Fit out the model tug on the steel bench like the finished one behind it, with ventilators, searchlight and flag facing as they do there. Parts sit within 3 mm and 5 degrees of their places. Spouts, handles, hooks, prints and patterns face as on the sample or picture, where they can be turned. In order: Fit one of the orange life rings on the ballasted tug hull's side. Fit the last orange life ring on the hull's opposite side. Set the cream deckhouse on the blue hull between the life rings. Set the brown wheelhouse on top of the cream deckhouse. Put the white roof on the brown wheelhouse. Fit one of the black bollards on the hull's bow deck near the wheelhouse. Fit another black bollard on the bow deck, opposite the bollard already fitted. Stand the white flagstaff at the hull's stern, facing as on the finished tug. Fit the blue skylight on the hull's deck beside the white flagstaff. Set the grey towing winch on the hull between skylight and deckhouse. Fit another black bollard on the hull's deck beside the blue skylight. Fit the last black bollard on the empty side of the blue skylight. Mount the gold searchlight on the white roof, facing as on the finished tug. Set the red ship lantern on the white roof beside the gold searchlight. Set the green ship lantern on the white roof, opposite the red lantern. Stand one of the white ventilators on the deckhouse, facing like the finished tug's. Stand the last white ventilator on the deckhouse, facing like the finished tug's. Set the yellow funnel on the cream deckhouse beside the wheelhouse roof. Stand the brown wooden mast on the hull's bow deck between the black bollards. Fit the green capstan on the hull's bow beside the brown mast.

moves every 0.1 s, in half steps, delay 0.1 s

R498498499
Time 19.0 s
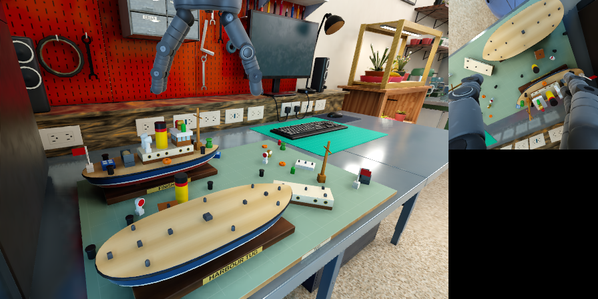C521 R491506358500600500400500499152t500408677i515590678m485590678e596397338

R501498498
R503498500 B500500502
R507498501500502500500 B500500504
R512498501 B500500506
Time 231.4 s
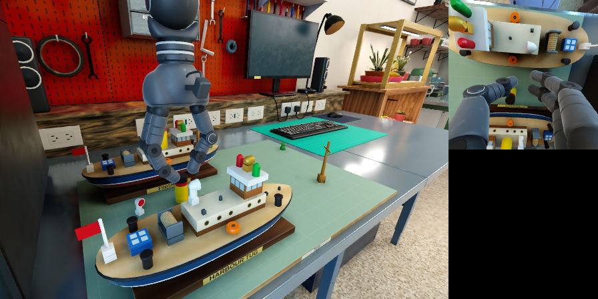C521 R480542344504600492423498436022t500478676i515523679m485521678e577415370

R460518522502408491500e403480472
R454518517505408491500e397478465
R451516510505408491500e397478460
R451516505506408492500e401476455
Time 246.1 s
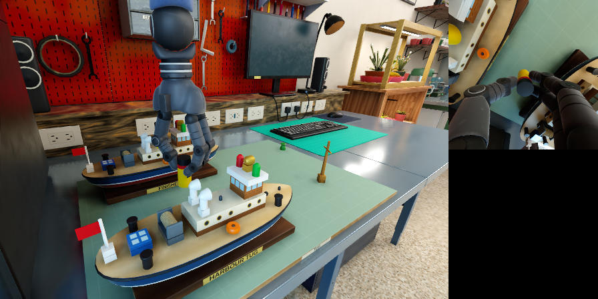C521 R479547360503600499591497458019t500478676i515520678m485521678e571410367

R551438425498554499500i500493498m500491497
R552446421498554499500e551480497
R550454423498548499500
R549460424498540496500
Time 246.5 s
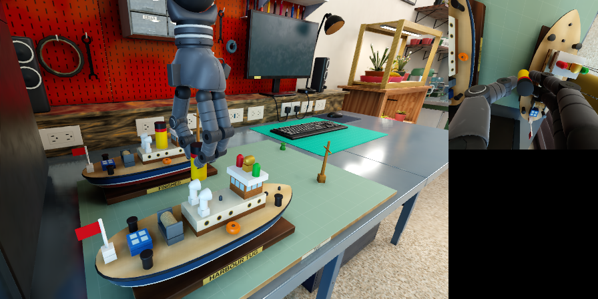C521 R489535346502600498570498428019t500479677i515520678m485521678e583404367

R545474433497528498500
R535488446498516499500
R523504464e512504501
R510512477e500506503
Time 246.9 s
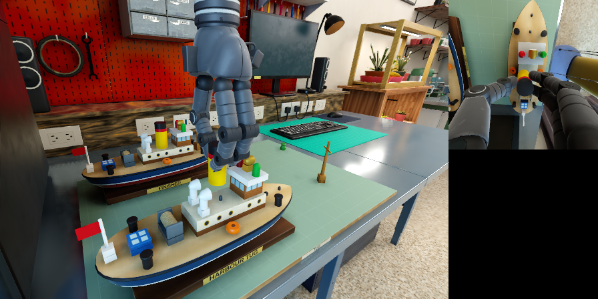C521 R498531333502600498556497417019t500479677i515520678m485521678e590402366

R501516488
R501512493
R501506496
hold
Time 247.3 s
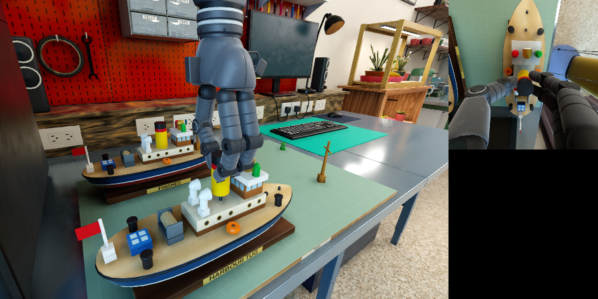C521 R499534331503600497556496417019t500479677i515520678m485521678e590403367

hold
hold
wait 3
R498498499
R498500499
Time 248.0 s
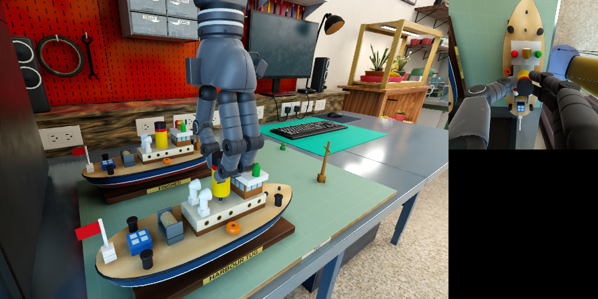C521 R499534331503600497556496417019t500479677i515520678m485521678e590404367

R497502498
R498504496
R498504496
R500504497
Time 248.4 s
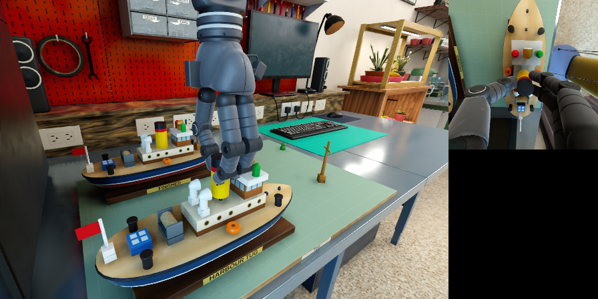C521 R498535331503600497556496417019t500479677i515520678m485521678e589404367

R500504497
R500506497
R500508497
R500510497
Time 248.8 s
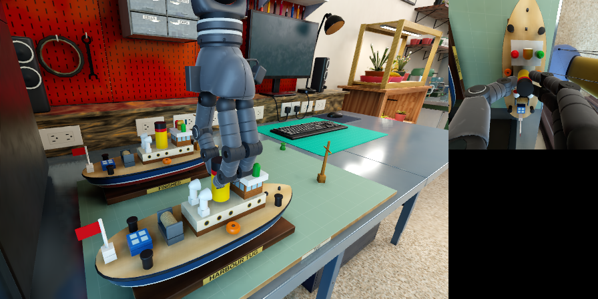C521 R498537331503600497556496417019t500479677i515520678m485521678e589405367

R498512496
R497510498
R498508499
hold
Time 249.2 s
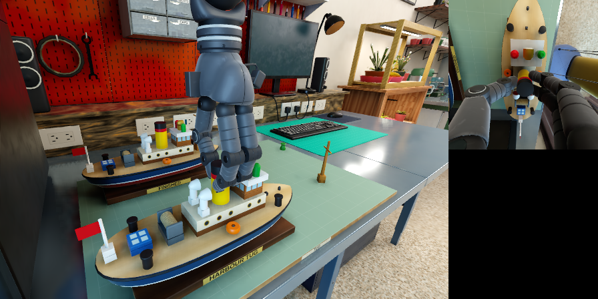C521 R498538331503600497556496417018t500479676i515519678m485521678e588407368

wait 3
R500502497t500505498i500497499m500495499
R500498497t500499500i500499500m500499500
Rt500499500i500501500m500501500
R497496498t500498500i500503500m500503500
R498490496t500497500i500504500m500504500
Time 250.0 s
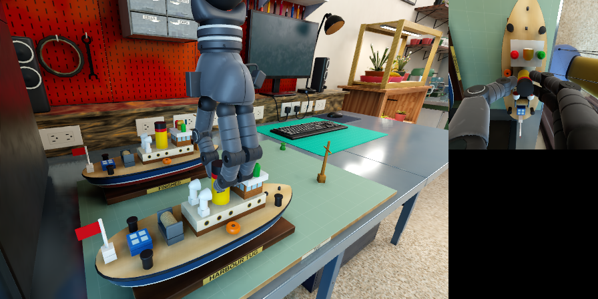C521 R499538332503600497556496417021t500478676i515521678m485522678e588407368

R498480496t500493500i500507500m500507500
R500466497i500506500m500505500e513480493
R500458497m500503500e516474490
R500460497e516480492
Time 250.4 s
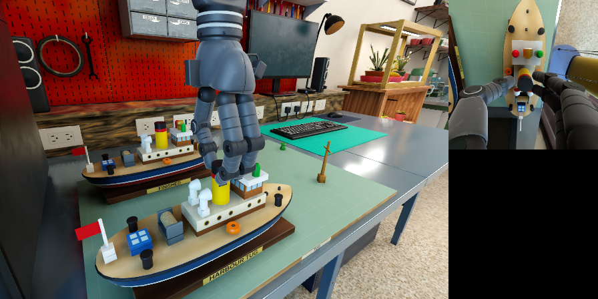C521 R498534332502600497556496417034t500471677i515527678m485528678e589404367

R500466497e515484494
R500476497e511490496
R497484498e507494498
R497490498
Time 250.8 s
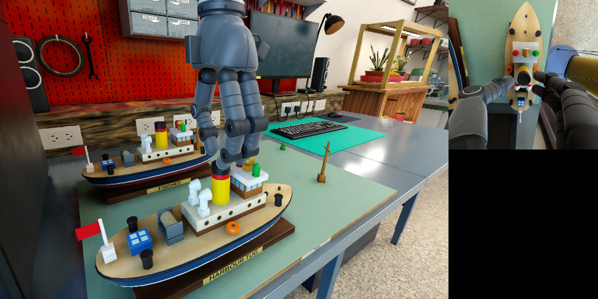C521 R499528331502600497556496417036t500470676i515529678m485529678e591400365

hold
hold
hold
R500490497t500505500i500495500m500495500
R501482498
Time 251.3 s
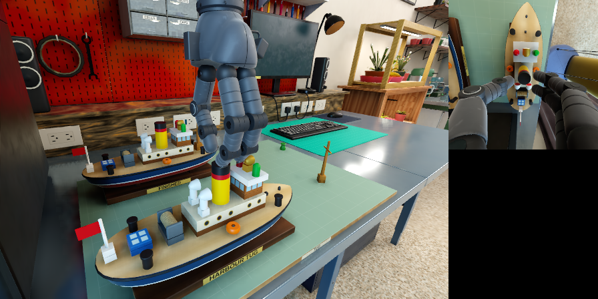C521 R498527332503600497556496417035t500471677i515529678m485529678e591399365

R509472507t500505500m500495500
R524470518t500505500i500495500m500495500
R545480540500502500500t500501500i500499500m500499500
R562498557500504500500t500505499i500496499m500496499e580512502
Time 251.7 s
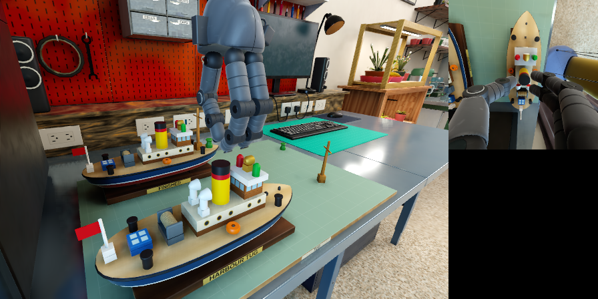C521 R502522335502600497556496417023t500477676i515523678m485522678e596397364

R577520573500510497500t500502500i500497500m500497500e590524505
R586534582500514497500t500504499i500497499m500496499e593534504
R589540585501516496500t500508497i500493498m500493498e592542506
R590540586502518497500t500499500i500500501m500500501e587542502
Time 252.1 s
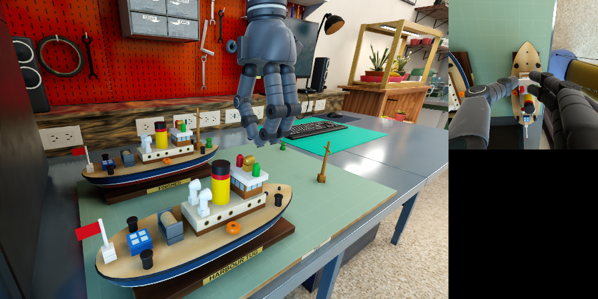C521 R518527351503600496550495413016t500480676i515519677m485519678e614401364

R590542583501518496500t500497501i500501501m500502501e581544500
R590542586501518496500t500495502m500503501e579542496
R589540585501518496500e573540494
R589542585502518497500e569540493
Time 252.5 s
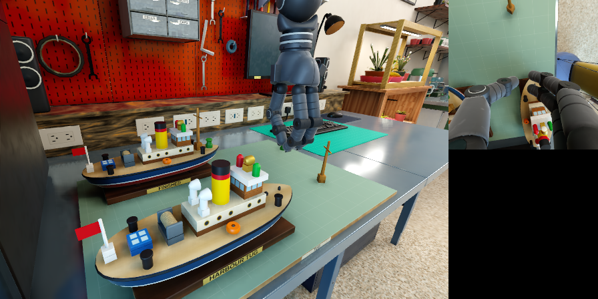C521 R537536369504600495538493408017t500479676i515519678m485519678e632410364

R584544578502514497500e559538493
R579544572502512497500e548538494
R561542555e532534497
R540538539
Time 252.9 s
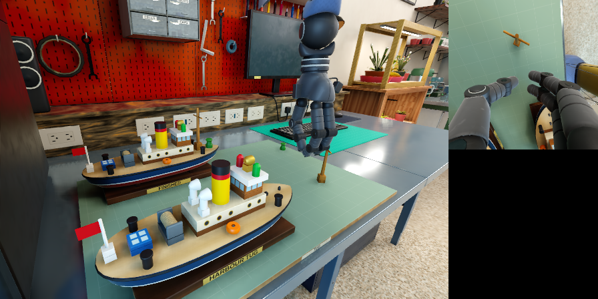C521 R553545384505600494529493405018t500479676i515519678m485519678e645417362

R521534522
R510526510501502498500
R503518502
R500512500
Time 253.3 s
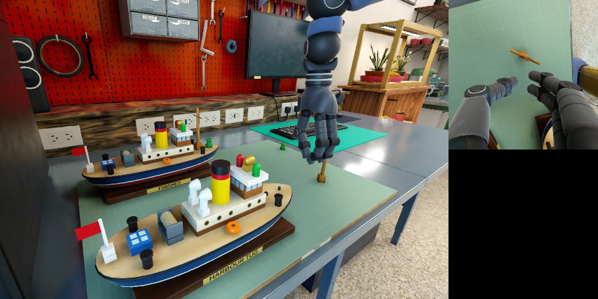C521 R559553390506600494527493404018t500479676i515519678m485519678e648422362

hold
hold
hold
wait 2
R502506497
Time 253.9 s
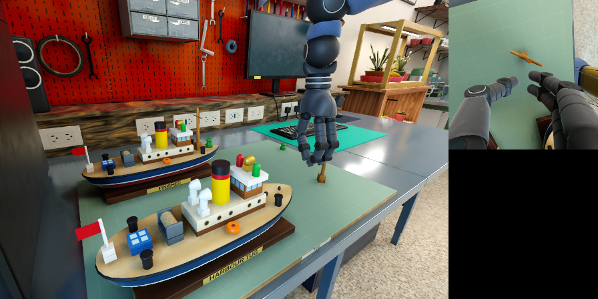C521 R559554390506600494527493404018t500479676i515519678m485519678e647423363

R508516499
R519530502
R528536504502498501500e523538500
R536534506e537548496
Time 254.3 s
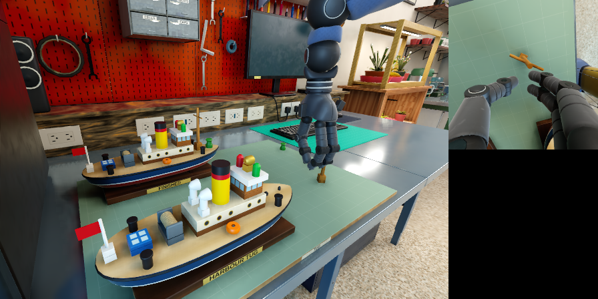C521 R561558390506600494527493404018t500479676i515519678m485519678e648425363

R539524508e539544492
R529510508
R516502502
R506498499
